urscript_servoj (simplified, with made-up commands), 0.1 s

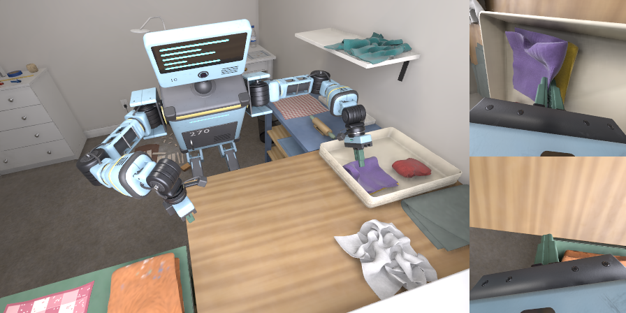R joints 123 32 -76 88 94 -98 -54, 568 -149 870, -5 13 -99, 94 35 0, 0. L joints 138 103 -107 111 80 -55 -80, 462 566 802, 53 0 -85, -85 2 -53, 4. Torso joints 281. Base. Camera 1067 -76 1488, -77 14 -63, 25 96 -8
right: servoj([2.1421, 0.5648, -1.3346, 1.5331, 1.6478, -1.7050, -0.9423])
right: rq_move(255)
left: servoj([2.4016, 1.7891, -1.8679, 1.9308, 1.4015, -0.9590, -1.4042])
left: rq_move(246)
set_torso([0.281])
set_base([0.000, 0.000, 0.0000])

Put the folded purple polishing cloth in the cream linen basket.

left: servoj([2.4016, 1.7828, -1.8649, 1.9234, 1.4104, -0.9689, -1.4054])
left: rq_move(254)
